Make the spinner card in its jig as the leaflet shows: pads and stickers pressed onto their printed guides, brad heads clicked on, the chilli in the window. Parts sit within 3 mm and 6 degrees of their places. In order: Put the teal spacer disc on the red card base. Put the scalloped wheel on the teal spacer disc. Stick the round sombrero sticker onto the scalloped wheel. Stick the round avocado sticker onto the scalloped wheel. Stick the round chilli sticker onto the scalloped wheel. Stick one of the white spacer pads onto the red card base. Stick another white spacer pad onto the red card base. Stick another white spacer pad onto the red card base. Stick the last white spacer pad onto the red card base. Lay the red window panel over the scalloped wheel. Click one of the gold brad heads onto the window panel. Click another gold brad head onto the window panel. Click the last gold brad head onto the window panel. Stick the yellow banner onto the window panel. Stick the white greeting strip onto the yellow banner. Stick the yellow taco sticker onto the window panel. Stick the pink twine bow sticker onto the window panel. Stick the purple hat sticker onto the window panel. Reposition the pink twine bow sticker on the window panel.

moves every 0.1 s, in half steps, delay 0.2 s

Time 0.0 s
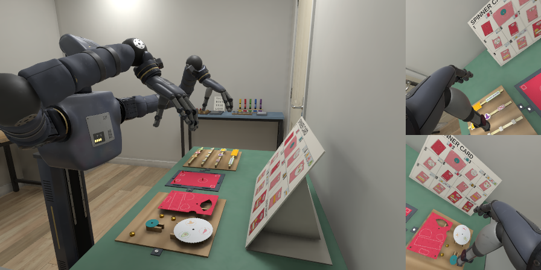C514 R479533415500600500595500469096t515488623i521606624m504606625r487607622l472604602e412509359 L513536513500600500405500531096t515512623i521394624m504394625r487393622l472396602e468529587

hold
R500496500 L500496500
R500484500e500484500 L500484500e500484500
R500468500e500468500 L500468500e500468500
R498454500e500456500 L498454500e500458500
R498446500e500452502 L498446500e502452498
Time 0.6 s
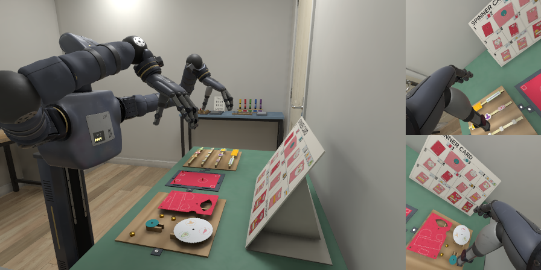C514 R479530415500600500595500469096t515488623i521606624m504606625r487607622l472604602e412508359 L513533513500600500405500531096t515512623i521394624m504394625r487393622l472396602e468528586

R500448500e500452502 L500448500e502452498
R500456500e500456500 L500456500e500458500
R500460500e500458500 L500458500e500458500
R500458500e500460500 L500458500e500458500
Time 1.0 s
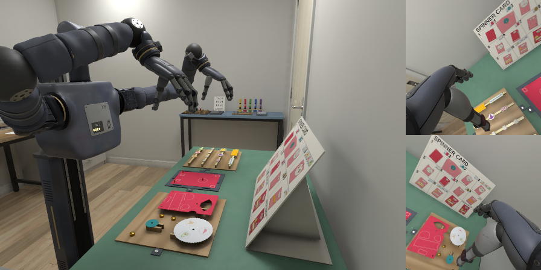C514 R479519415500600500595500469096t515488623i521606624m504606625r487607622l472604602e412498359 L513523513500600500405500531096t515512623i521394624m504394625r487393622l472396602e468518586

R500460500e500462500 L500462500e500460500
R498462500e500462500 L500462500e500462500
R500464500e500462498 L500462500e500462500
R500468500e500462498 L498468500e498462504
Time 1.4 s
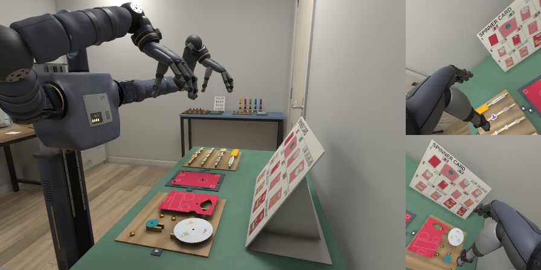C514 R479512415500600500595500469096t515488623i521606624m504606625r487607622l472604602e412489359 L513515513500600500405500531096t515512623i521394624m504394625r487393622l472396602e468509586

R500482500e500474496 L498482500e494474503
L500496500
hold
hold
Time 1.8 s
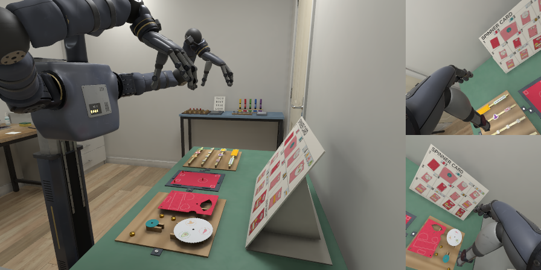C514 R479505415500600500595500469096t515488623i521606624m504606625r487607622l472604602e412482359 L513509513500600500405500531096t515512623i521394624m504394625r487393622l472396602e468502587

hold
hold
B496500500
B487500500
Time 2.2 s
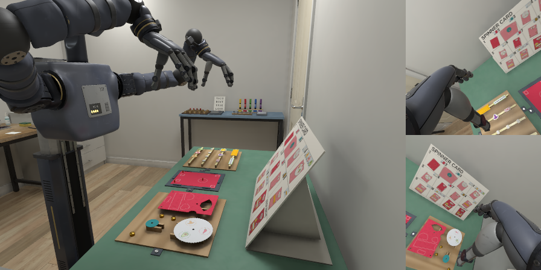C514 R479506415500600500595500469096t515488623i521606624m504606625r487607622l472604602e412482359 L513509513500600500405500531096t515512623i521394624m504394625r487393622l472396602e468502587

B480500501
B484500501
hold
hold
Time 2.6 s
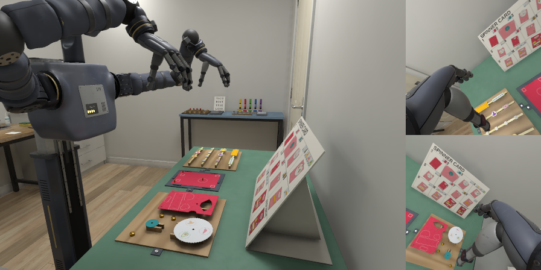C514 R474506417500600500595500469096t515488623i521606624m504606625r487607622l472604602e408482360 L508509515500600500405500531096t515512623i521394624m504394625r487393622l472396602e463502588

hold
hold
hold
hold
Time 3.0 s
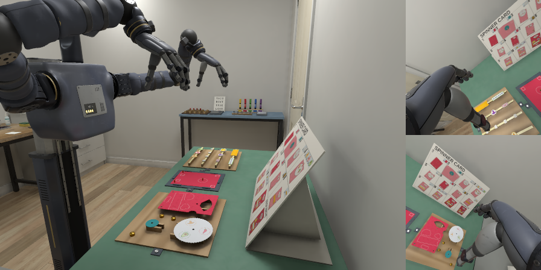C514 R474506417500600500595500469096t515488623i521606624m504606625r487607622l472604602e406482361 L508509515500600500405499531096t515512623i521394624m504394625r487393622l472396602e461502589

hold
hold
R504502498
hold
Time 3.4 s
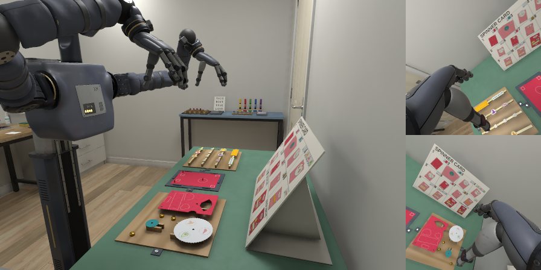C514 R473505418500600500595500469096t515488623i521606624m504606625r487607622l472604602e406482361 L507509515500600500405500531096t515512623i521394624m504394625r487393622l472396602e461502589

Lm500501500
Li498500500m500515500r500508501l500501501
Li496500500m500547485r500538496l502520507
Li495500500m501555465r502563471l505552498
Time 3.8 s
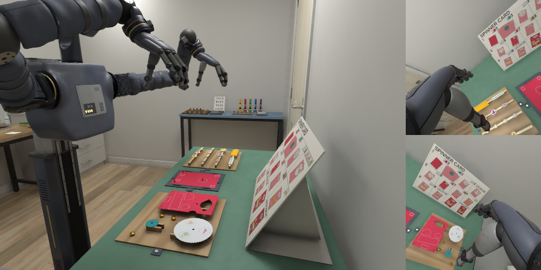C514 R473505418500600500595500469096t515488623i521606624m504606625r487607622l472604602e406482361 L507509515500600500405500531096t515512623i521394624m504395625r487393622l472396602e461502589

Lm502543453r502554450l507563471
Li498500500m502518464r502528451l505542452
Lr501505472
Lm501501494l501500484
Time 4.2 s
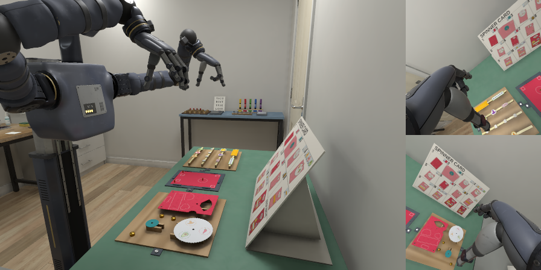C514 R473506417500600500595500469096t515488623i521606624m504606625r487607622l472604602e406482361 L507509515500600500405500531072t515512623i516396624m505454585r489459584l478457590e461502589

Lr500499497l501500498
Rm500499500 Lr500500498l500500498
Ri498500500m500485500r500492501l500499501 Lr500500499
Ri496500500m500453485r500462496l502480507 Ll500499497
Ri495500500m501445465r502437471l505448498
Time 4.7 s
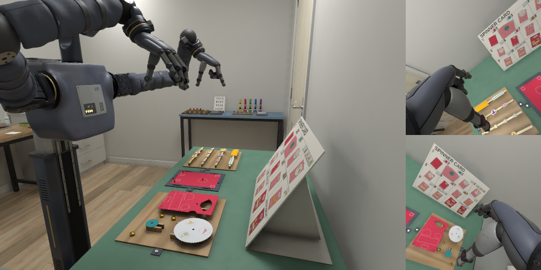C514 R473506417500600500595500469096t515488623i521606624m504606625r487607622l472604602e406482361 L507509515500600500405500531072t515512623i516395624m507456575r490460567l479461562e461502589

Rm502457453r502446450l507437471
Ri498500500m502482464r502473451l505458452
Rr501495472
Rm501499494l500500482
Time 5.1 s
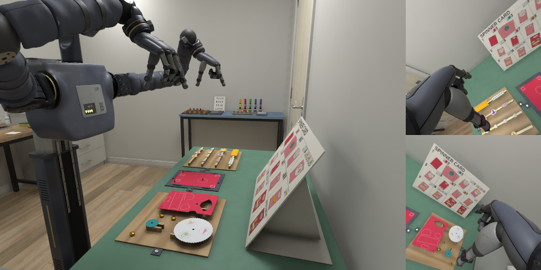C514 R473505417500600500595500469074t515488623i516605624m505549593r489545595l477553600e406482361 L507509515500600500405500531072t515512623i516395624m507456575r490460566l479461559e461502589

hold
R500506500500498500500t500508501i499492501r500500498l501500498 L500506500t500492501i500508501
R498516498500496500500t500512501i499489501 L500516500t500488501i500511501
R497532494500492500500t500513501i500488501r500500499 L500536498498498500500t500488501i500512501
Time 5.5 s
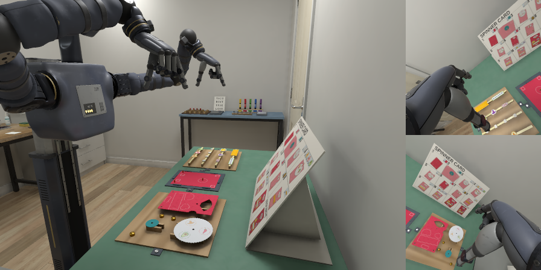C514 R473505417500600500595500469072t515488623i516605624m506544575r490540567l478539561e406482361 L507509515500600500405500531072t515512623i516395624m507456575r490460566l479461559e461502589

R495552490500486500500t500511497i500487492 L500556496496498500500t500489498i499513492
R493574485500480500500t500511491i500487487 L499580494494498503500t500489491i500514486
R490594481500476500500t501513483i501488483 L499602494492498503500t501487483i501512483
R490610479500472500500t500510485i500497492 L499620494492498503500t500490485i501510489
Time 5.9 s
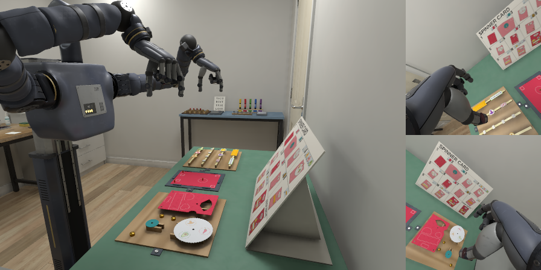C514 R473512417500600500597500475050t515502624i515590624m506544575r490540566l479539560e404486358 L507516515500600499405500530050t515498624i515410624m507456575r490460566l479461559e460505591

R490618479500470500500t500504492i501497495 L499626494492496503500t500489490i501510496
R488622479500468500500t499501500i500498500 L499630494492496503500t499496499i500501500
R488624477500468500500t500506500i501492497m500500497r500500498l500500498e446556477 L501630494490496501500t501491497i501507497m500500498r500500498l500500498e476528518
R488624477502468500500t500502499i500499500m500500499r500501500l500500499e448550483 L499628494490496501500t501497499i501503500m499500500r501500500l500501500e483526510
